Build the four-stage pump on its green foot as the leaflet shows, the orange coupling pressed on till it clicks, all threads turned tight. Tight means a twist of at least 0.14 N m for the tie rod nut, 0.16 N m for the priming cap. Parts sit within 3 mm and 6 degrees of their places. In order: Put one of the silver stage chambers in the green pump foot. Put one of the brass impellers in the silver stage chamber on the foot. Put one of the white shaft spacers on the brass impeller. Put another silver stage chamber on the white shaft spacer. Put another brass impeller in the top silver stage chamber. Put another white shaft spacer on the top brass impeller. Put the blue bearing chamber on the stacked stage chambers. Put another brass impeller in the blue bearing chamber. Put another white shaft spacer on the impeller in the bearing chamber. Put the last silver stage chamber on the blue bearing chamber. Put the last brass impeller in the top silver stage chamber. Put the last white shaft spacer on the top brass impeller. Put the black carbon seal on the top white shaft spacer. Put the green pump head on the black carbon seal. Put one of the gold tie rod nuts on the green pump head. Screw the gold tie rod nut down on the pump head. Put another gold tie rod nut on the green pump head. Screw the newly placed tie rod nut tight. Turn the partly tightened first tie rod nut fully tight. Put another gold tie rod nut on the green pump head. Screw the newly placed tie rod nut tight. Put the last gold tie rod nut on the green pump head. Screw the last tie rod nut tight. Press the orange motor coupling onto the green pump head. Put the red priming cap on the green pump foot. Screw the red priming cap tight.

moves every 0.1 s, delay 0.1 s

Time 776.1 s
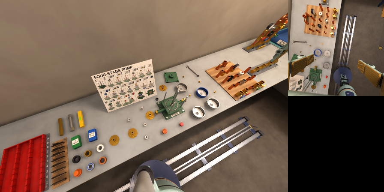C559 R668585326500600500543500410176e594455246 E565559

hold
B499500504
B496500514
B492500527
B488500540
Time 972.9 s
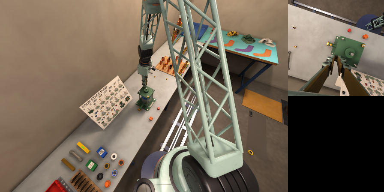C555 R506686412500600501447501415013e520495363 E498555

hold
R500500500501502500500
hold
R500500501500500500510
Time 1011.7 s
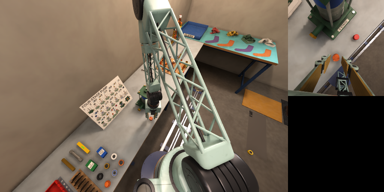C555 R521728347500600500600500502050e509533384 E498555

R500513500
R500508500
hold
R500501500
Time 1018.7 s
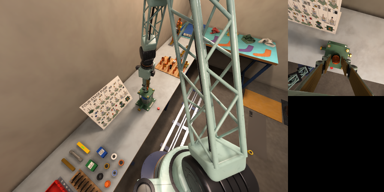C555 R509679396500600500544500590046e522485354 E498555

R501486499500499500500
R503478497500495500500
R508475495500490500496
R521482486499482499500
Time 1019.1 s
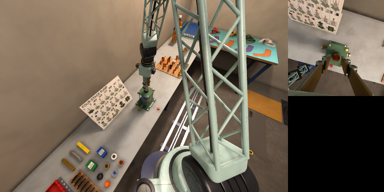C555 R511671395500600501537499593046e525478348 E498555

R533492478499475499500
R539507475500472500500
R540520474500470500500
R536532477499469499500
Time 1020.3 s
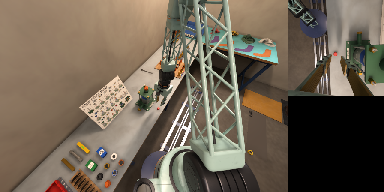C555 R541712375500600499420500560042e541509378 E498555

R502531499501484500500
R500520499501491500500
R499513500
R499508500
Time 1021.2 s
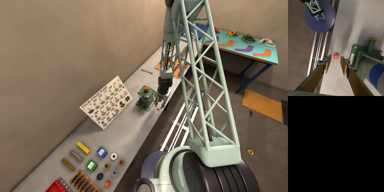C555 R541723375500600500412500547042e540522385 E498555

R500517501
R500518500
R500516500
R500513500
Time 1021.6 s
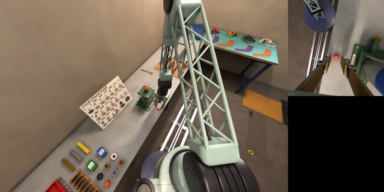C555 R541731375500600499412500547042e540530389 E498555

R500507500
hold
hold
hold
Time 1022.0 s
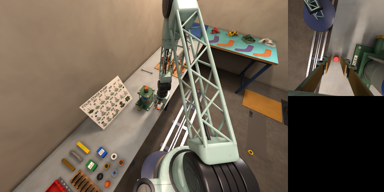C555 R541733375500600500412500547042e540532390 E498555

R500500500500500500472
hold
hold
hold
hold
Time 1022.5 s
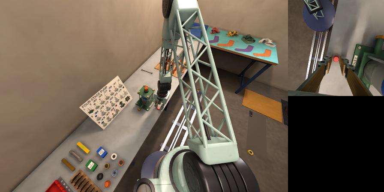C555 R541733375500600500412500547025e540532390 E498555

hold
hold
hold
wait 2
R500493500
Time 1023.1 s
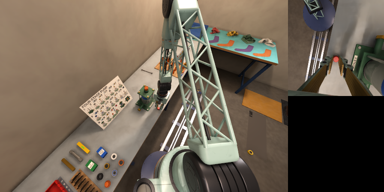C555 R541733375500600500412500547024e540532390 E498555

R500485500
R500472500500498500500
R499461502500497500500
R498452503500497500500
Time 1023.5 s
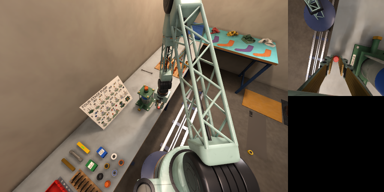C555 R541724375500600501411500545024e540520384 E498555

R498448505499497500500
R497446508499496500500
R495447511499496500500
R493449516499496500500
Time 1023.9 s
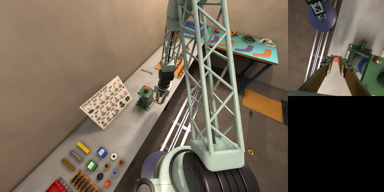C555 R540701378500600501408499540024e541496368 E498555

R492451520499496500500
R489453525499496500500
R486457530499496500500
R483467538500497500500
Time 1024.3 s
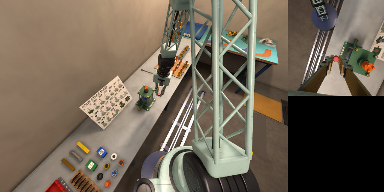C555 R536680387500600500406500535024e540481354 E498555

R482479544500497500500
R481497545500496500500
R481514544501496501500
R483531538502496501500
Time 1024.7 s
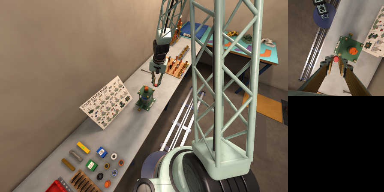C555 R528674405501600498404501530024e536485358 E498555

R487542529503496501500
R492549519503497501500
R495548512503497501500
R497539506502497501500
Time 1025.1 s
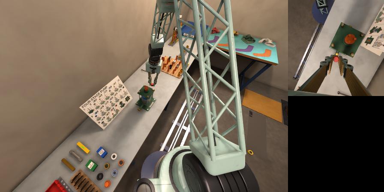C555 R524692416500600498403501525024e532502371 E498555

R499529502
R500519500502499500500
R500513500
R500506499
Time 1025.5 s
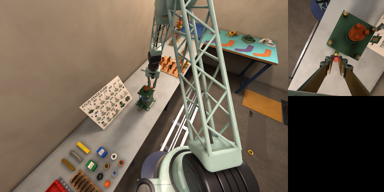C555 R523703417500600500402500522024e531509376 E498555

hold
hold
hold
R500506500
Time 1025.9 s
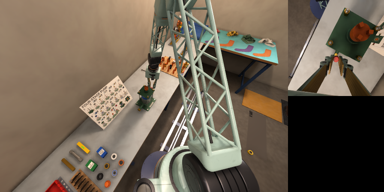C555 R523704417500600501402500522024e531509376 E498555

R500512500
R500520501
R500525501
R500525500
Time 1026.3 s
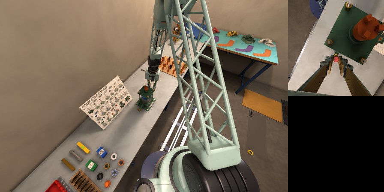C555 R523712417500600500402500522024e530516380 E498555

R500522500
R500515500
R500510500
R500507500
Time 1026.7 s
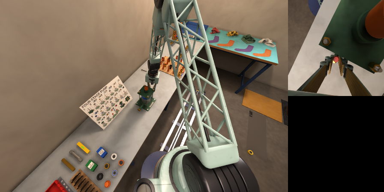C555 R523720417500600500402500522024e529522384 E498555

R500507500500503500500
R500505500500517500500
R500501500500531500500
R500501500500527500500
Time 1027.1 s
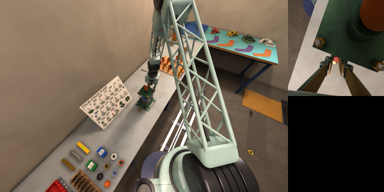C555 R523721418500600500411500545024e529524385 E498555

hold
R500501500500502500500
hold
R500501500500500500510
R500501500500500500508
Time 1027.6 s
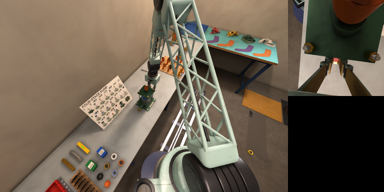C555 R523721417500600500416500554024e529523384 E498555

hold
hold
hold
R496501494
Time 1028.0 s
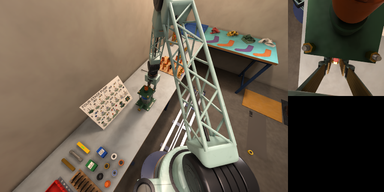C555 R523721417500600500416500554032e529524384 E498555

R492502487
R495502487
R503500493
R512500506
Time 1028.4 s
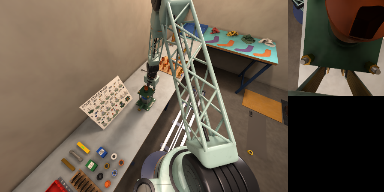C555 R521722413500600501416500554032e527523384 E498555

R518500521
R513500523
R499500516
R486499499
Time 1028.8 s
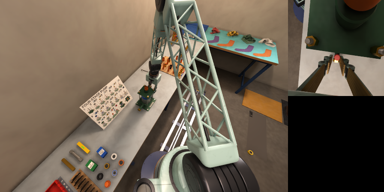C555 R525722420500600500416500554032e531525386 E498555

R481500480
R488500477
R501499485
R515499502
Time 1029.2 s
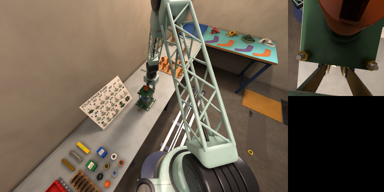C555 R521722414501600501416500554032e527523384 E498555

R521500519
R512501522
R499500516
R486500499
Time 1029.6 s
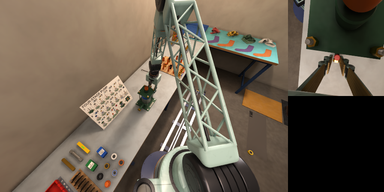C555 R525722420500600500416500554032e531525386 E498555

R481500480
R488500477
R501500485
R515500502
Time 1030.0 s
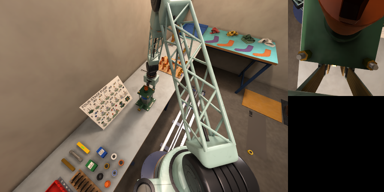C555 R521722414501600501416500554032e527523384 E498555

R520500519
R512500522
R499500515
R486500499
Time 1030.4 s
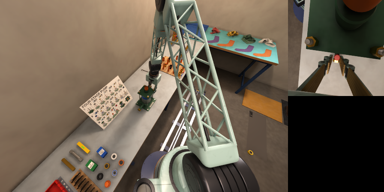C555 R525722420500600500416500554032e531525386 E498555

R480500480
R488500477
R502500485
R515500502
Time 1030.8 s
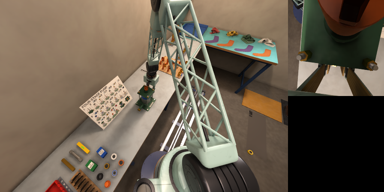C555 R521722414501600501416500554032e527523384 E498555

R520500519
R512500522
R499500516
R486500499
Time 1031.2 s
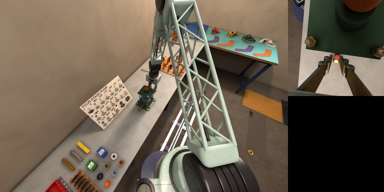C555 R525722420500600500416500554032e531525386 E498555

R480500480
R488500477
R501500484
R514500502
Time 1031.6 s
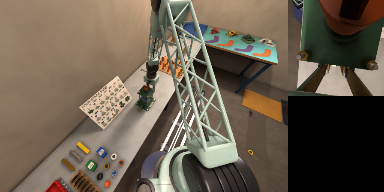C555 R521722414501600501416500554032e527523384 E498555

R520500520
R513500523
R499500516
R486500499
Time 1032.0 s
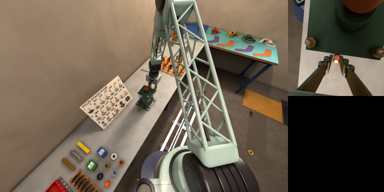C555 R525722420500600500416500554032e531525386 E498555

R480500480
R485500478
R495500487
R505501500
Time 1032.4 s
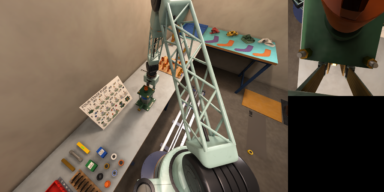C555 R520722414501600501416500554032e526523384 E498555

R509500509
R507500509
hold
R500500500
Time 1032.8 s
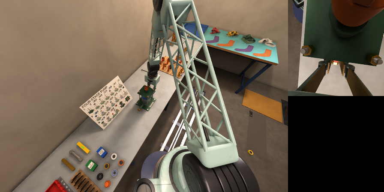C555 R523722417500600500416500554032e529524385 E498555

hold
R500500500500500500468
hold
hold
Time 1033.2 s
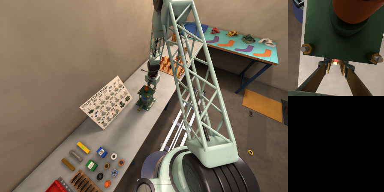C555 R523722417500600500416500554027e529524385 E498555

hold
hold
hold
hold
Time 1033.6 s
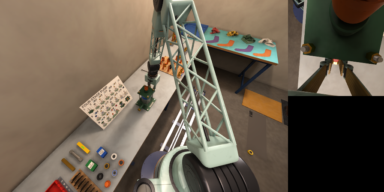C555 R523722417500600500416500554024e529524385 E498555

R500500500500512500500
R500500500500529500500
R500500500500535500500
R500500500500523500500
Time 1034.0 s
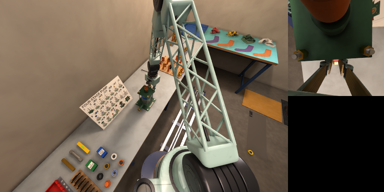C555 R523722417500600500437500578025e529524385 E498555

hold
hold
R500500500500502500510
R500500500500502500507
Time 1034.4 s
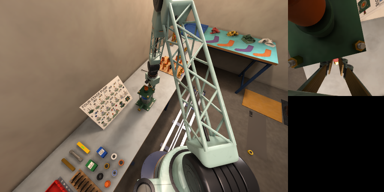C555 R523722417500600500443500582031e529524385 E498555

hold
hold
hold
hold
R500495500500494500500
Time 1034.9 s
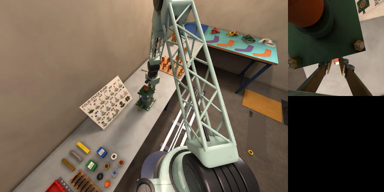C555 R523722417500600500444500583032e529524385 E498555

R500489500500488500500
R500484500500484500500
R500484500500482500500
R500484500500481500500
